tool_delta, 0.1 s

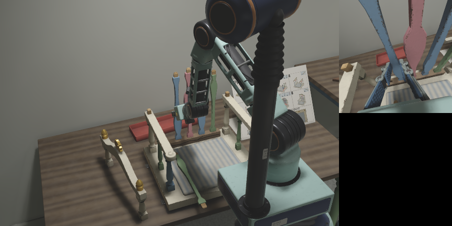R -7 978 1446, -26 58 78, 95 -1 32, 26. Base. Camera 1169, -3 56 83, 100 5 0

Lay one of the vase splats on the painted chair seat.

R518500486500499500474 B500500500
